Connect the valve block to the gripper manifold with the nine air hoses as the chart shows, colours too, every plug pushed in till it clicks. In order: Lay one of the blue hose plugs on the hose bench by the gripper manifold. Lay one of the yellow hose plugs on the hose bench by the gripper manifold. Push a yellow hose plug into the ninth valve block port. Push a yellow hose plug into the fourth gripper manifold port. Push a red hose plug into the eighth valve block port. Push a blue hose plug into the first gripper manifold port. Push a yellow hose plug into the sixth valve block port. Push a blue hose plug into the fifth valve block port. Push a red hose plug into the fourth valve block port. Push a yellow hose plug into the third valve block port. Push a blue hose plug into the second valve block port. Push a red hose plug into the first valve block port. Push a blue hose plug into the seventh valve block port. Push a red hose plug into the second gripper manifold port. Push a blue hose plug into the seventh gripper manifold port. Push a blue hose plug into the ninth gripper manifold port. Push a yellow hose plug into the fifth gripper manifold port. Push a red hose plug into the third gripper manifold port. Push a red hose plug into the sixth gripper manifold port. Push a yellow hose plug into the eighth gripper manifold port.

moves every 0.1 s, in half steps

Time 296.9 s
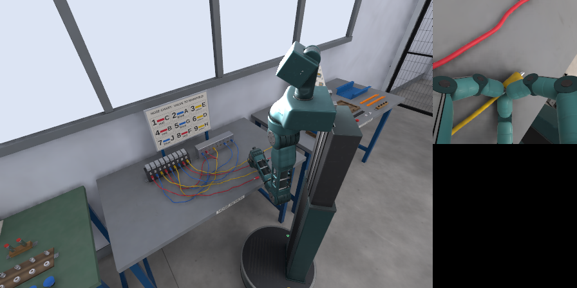C538 R560757505551583521571472435006t500489636i510506632m490506636e563718421

R500486500
R500474500t500504497i499499501
R500466500t500504498i500500502m505497497
R500466500
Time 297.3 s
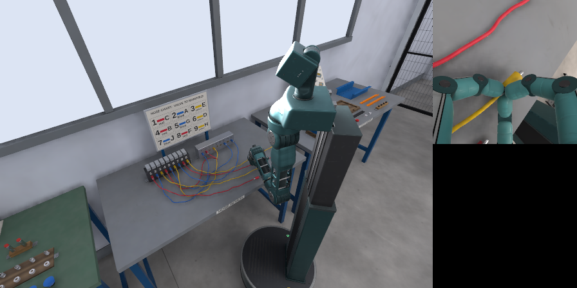C538 R560751505551583521571473435005t500489637i508505633m490506637e562718421

R500474500
Ri500500501m506497496
hold
hold
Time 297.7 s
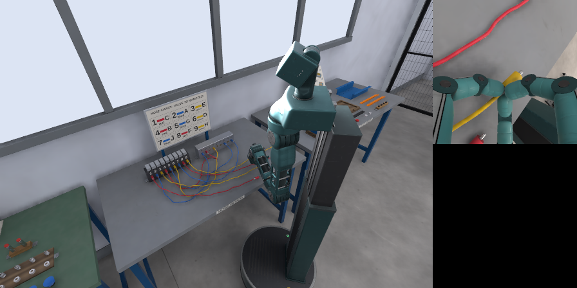C538 R560749505551583521571473435005t500489637i508505633m490506637e562718423

R492496503500494498500
R481492509500486498500
R473490514500478500500
R467488518500472500500
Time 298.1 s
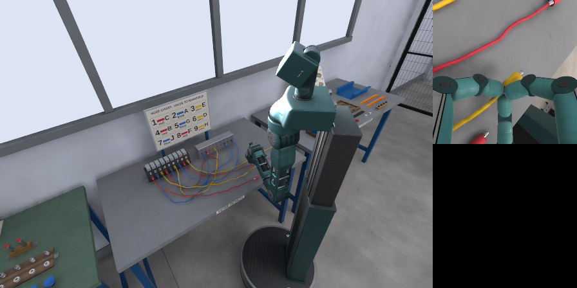C538 R555747508549583527578472444004t500489637i508505633m490506637e562718424

R458486521500468500500
R454484523502464498500
R454484523502462498500
R454484523500462500500t500505497i499500500m507496495
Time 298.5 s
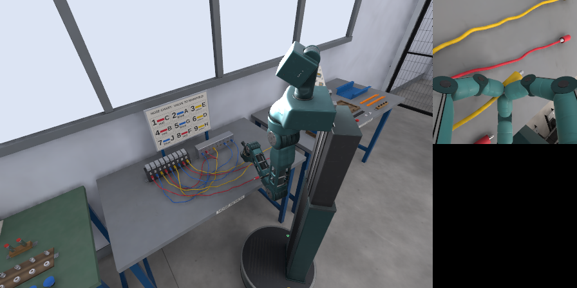C538 R545743513541582541590471467004t500489637i508505633m490506637e561718427

R454486523500464500500
R454488525502464500500t500506496m508495494
R452488525502462500500i499499500
R452486525502462500500
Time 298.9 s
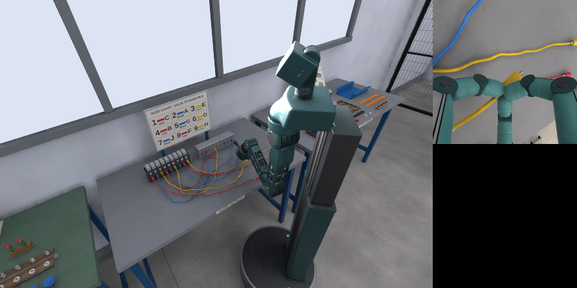C538 R534740519528581552595471493004t500489637i507504633m490506637e558718433

R454488525500462500500
R456492525500462500500
R456492523502462500500
R454494523502462500500
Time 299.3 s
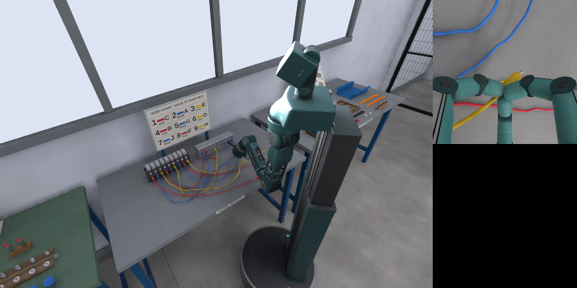C538 R524738524513580558593470521003t500489637i507504633m490506637e556718439

R454496525502462500500m508496495
R454498525502464500500
R454498527502464500500
R454498525500462500500t500505497i501501501m506496496
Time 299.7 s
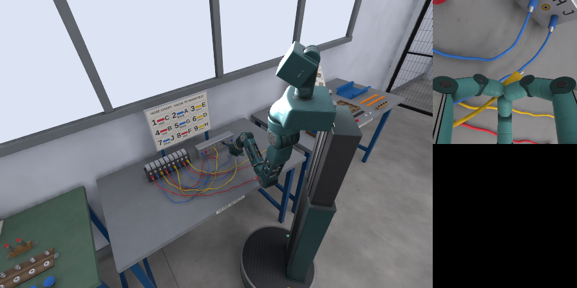C538 R513738530496579561584469545003t500489637i507504633m490506637e553716447

R456500525500462500500
R456502527502462502500
R454504529502462502500
R450508531502462500500
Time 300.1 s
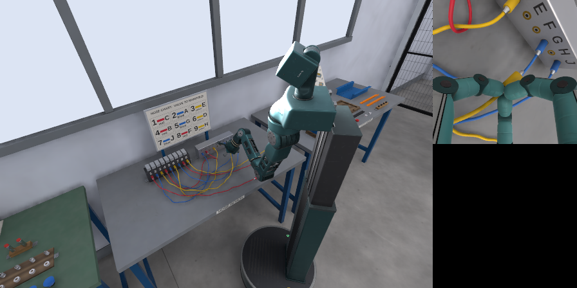C538 R503739536478579558568469567004t500490637i507504633m490506638e550714456

R445516540502464500500
R444524548500468500500
R453526547500476502500t500506496i499500500m508496495
R463526541500486502500
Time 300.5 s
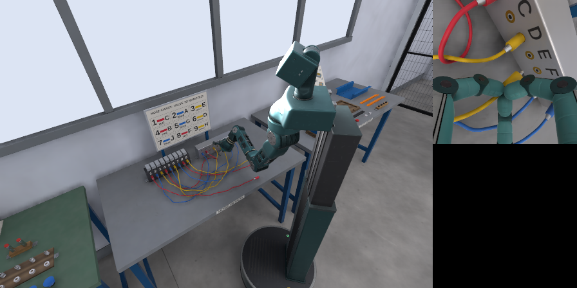C538 R491744546466578552552469580003t500490637i507504633m490506638e544708468

R478522531m508495494
R487514519t500507496
R493506508t500506496m508496495
Ri500500501m507496495
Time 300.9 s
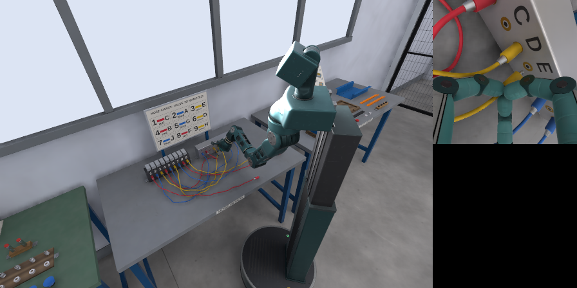C538 R488747549466578552551469580003t500490638i507504633m490506638e542705473

hold
R502500500500498500500
hold
hold
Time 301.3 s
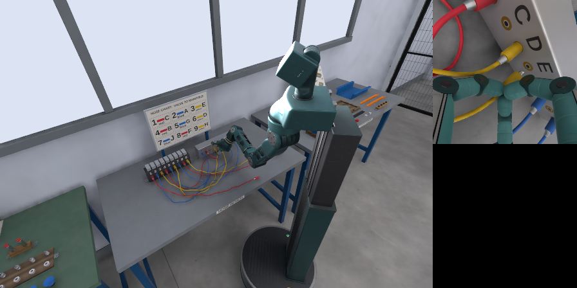C538 R488747549465578552550469581003t500490638i507504634m490506638e542704473

R498500504
R495500508500500498500
R493498510
R493498510
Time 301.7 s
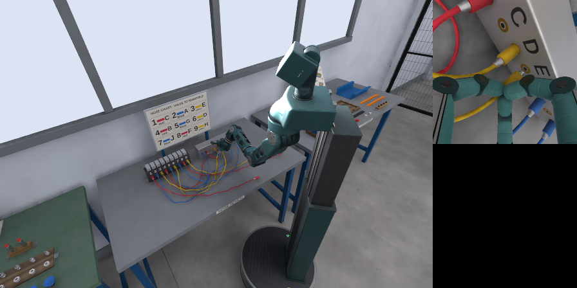C538 R488747551466578552550469581003t500490638i507504634m490506638e541703474

R493500510
R493500510
R493500510
R493498510
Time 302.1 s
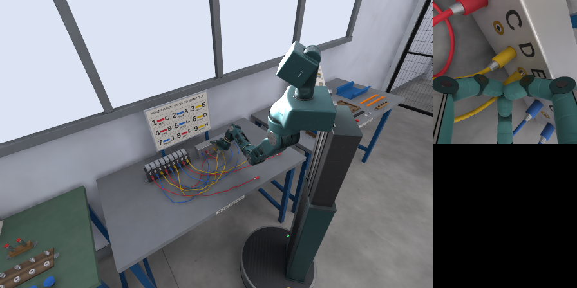C538 R487747552466579551550469581003t500490638i507504634m490506638e540702476

Ri499500500m508495495
Rt500507496i499499499m509495494
hold
hold
R491498511t500511492i494497495m514492489
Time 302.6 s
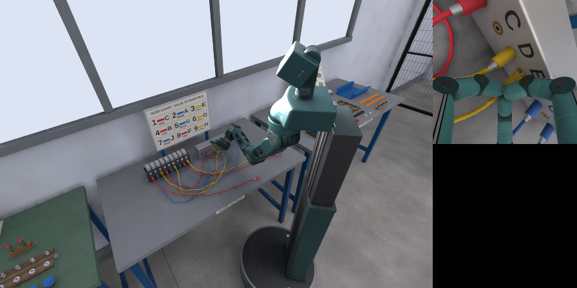C538 R487747553466579551550469581003t500490638i506504633m490506638e540702477

R489498517t500516488i488493490m520488482
R484498521t500518485i486492487m523487478
R482496525
R480496529
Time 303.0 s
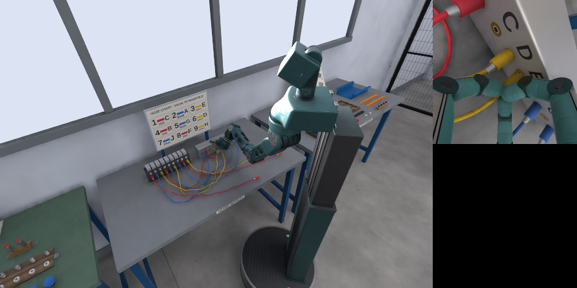C538 R486747553466579550550470581001t500490637i504502632m490506637e539700479

R480496533m523487479
R482498527
R482496527t500518486
hold
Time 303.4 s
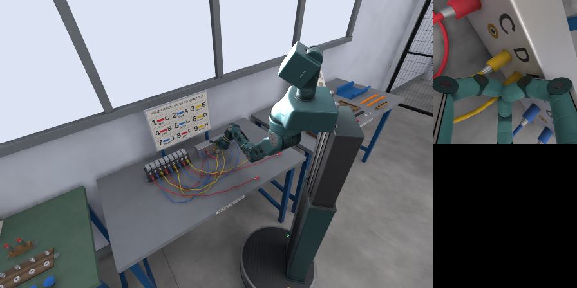C538 R486747554466580550550470581001t500490637i504502632m490506637e539699480

hold
R489496515
R496496506i488493488
R500498500t500512490i493496493m517490485
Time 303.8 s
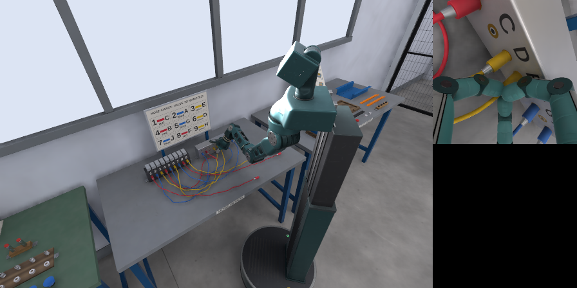C538 R486747554466579551550469581001t500490637i504502632m490506638e539700478

R502498496t500501496i503502500m504498494
R505498490t500492499i511506503m495503498
R509496485t500491500i511507504m493504499
R509492485t500491501m492504501
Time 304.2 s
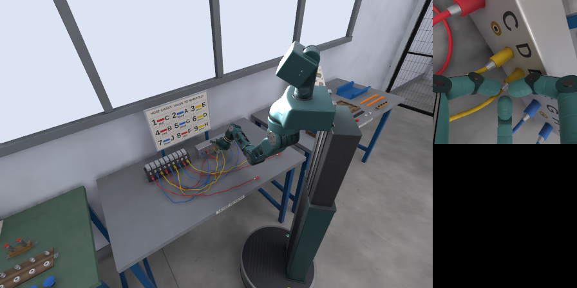C538 R487746552466578552550469581016t500483636i514508635m486508636e541702476

R509488485t500493501m496502501
R516472473500506500500t500498500
R525458458498516500500t500501500
R530466448498526500500
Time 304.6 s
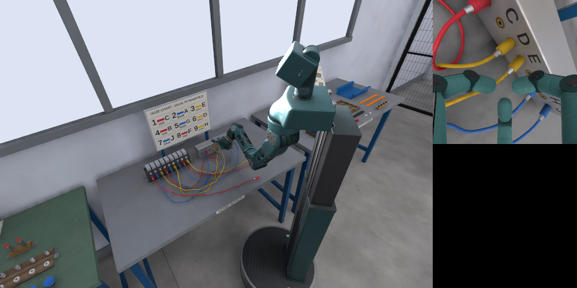C538 R491739545470579554556469577022t500480637i516509636m483510636e543706471

R532484444500534498500t500502500
R530498444500536498500
R528502448498538500500
R528504450498538500500
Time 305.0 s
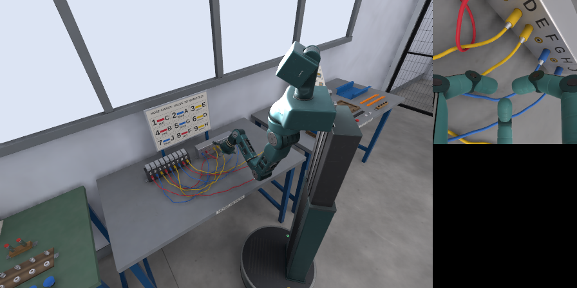C538 R498739534486579559575470558021t500481637i516509636m483510636e546713457

R530504450498536500500
R530504448498536500500
R528504448500538500500
R528506448500538500500
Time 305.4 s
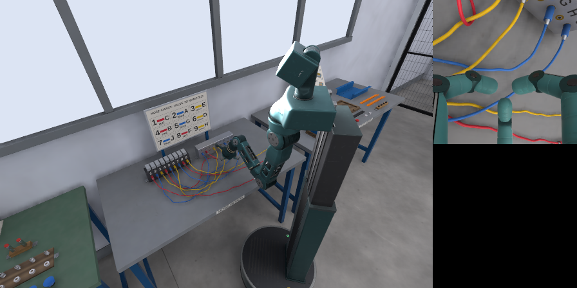C538 R505740522503580560589470535021t500481637i516509636m483510636e550716445

R530506448498538500500
R530504448498536500500
R528504450498536500500
R530504450498538500500
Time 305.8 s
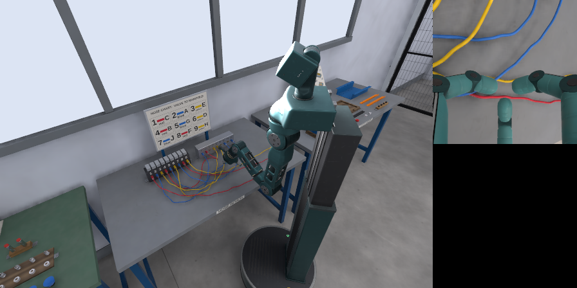C538 R512741511519581556595471510021t500481637i516509636m483510636e555718436

R530504450498538500500
R528504450500538500500
R528504450500538500500
R530504448498536502500
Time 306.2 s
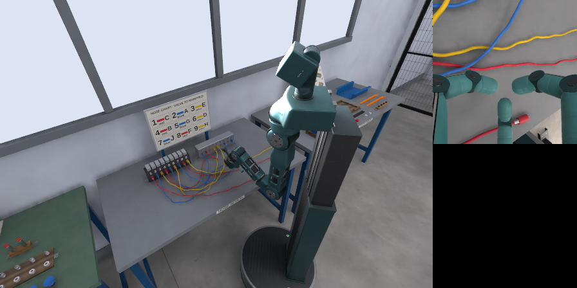C538 R519741499534581548594471483021t500481637i516509636m483510636e560718430

R532506448498536502500
R530504450498538500500
R530504450498538500500
R531508452498536502500
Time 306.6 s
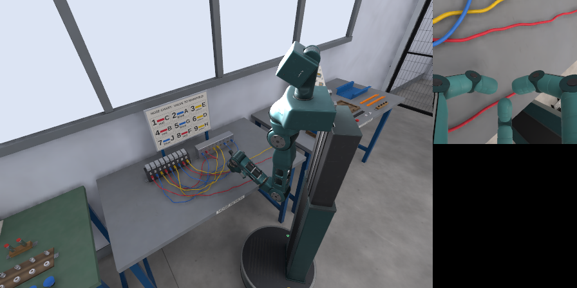C538 R526742488544582536586472458021t500481637i516509636m483510636e564718427

R533514454498536500500
R533522462500532500500
R532528472500526500500
R527530484500516500500
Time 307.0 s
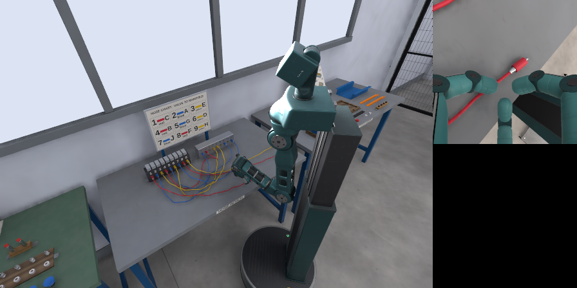C538 R533747480550583525575472440021t500481637i516509636m483510636e570717424

R518528495500508500500
R510518499
R502506500
hold
hold
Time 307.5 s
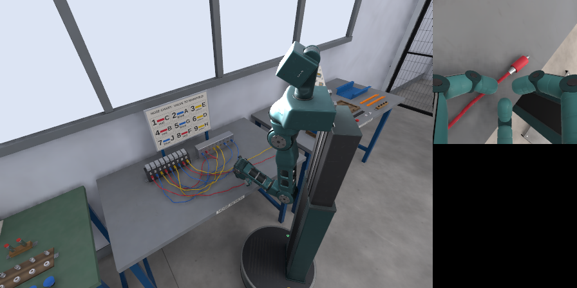C538 R535751480551583524574472438021t500481637i516509636m483510636e572717422

R508502505
R518506507498502500500
R523508510
R523510512500502500500
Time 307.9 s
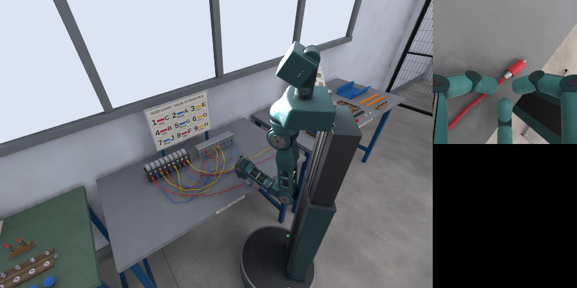C538 R538752481551583523573472438021t500481637i516509636m483510636e573717420

R521514510
R519516509
R514516507
R510516503500502500500
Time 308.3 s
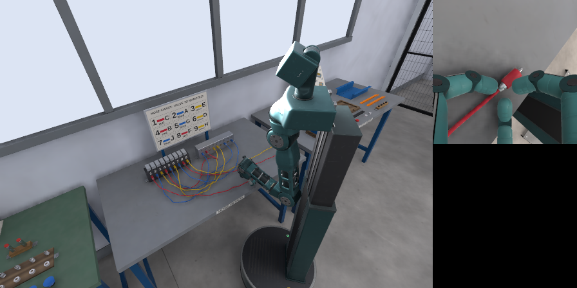C538 R542754483551583522573472437021t500481637i516509636m483510636e574716417

R506512502
R504508502
R502506502
hold
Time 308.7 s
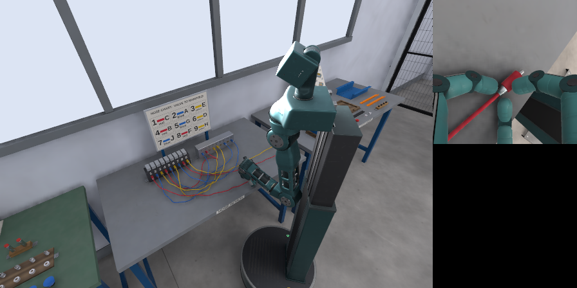C538 R543756483551583522572472437021t500481636i516509636m483510636e574716417

Rt500505500i496498500m504498500
hold
Ri496498500
R500506500t500504500i501500500m504498501
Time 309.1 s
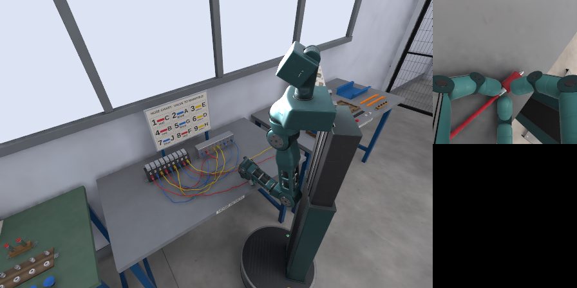C538 R543756484551583522572472437014t500486636i514508636m487508636e574716416

Rt500504500m504498501
Rt500504500m504498500
Rt500498500m502499500
Rt500502498i497498499m502499498
